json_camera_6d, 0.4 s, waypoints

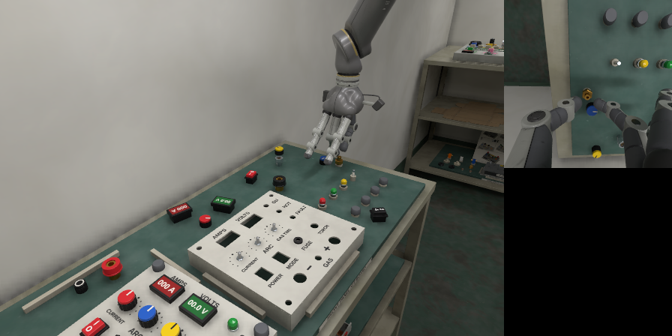R 250 -60 982, 1 90 44, -66 34 -68, 20, tips 0 -23 176, 30 121 161, 0 20 178, -30 121 161. Base. Camera 501, -5 -88 -48
{"arm": {"position": [0.250, -0.060, 0.982], "rotation": [0.754, 0.284, -0.592, -0.656, 0.337, -0.675], "gripper": 0.020, "thumb": [0.000, -0.023, 0.176], "index": [0.030, 0.121, 0.161], "middle": [0.000, 0.020, 0.178], "ring": [-0.030, 0.121, 0.161]}, "base": [0.000, 0.000, 0.000]}

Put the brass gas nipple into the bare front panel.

{"arm": {"position": [0.249, -0.058, 0.983], "rotation": [0.754, 0.286, -0.591, -0.657, 0.339, -0.674], "gripper": 0.020, "thumb": [0.000, -0.023, 0.175], "index": [0.030, 0.125, 0.157], "middle": [0.000, 0.020, 0.178], "ring": [-0.030, 0.125, 0.157]}, "base": [0.000, 0.000, -0.001]}
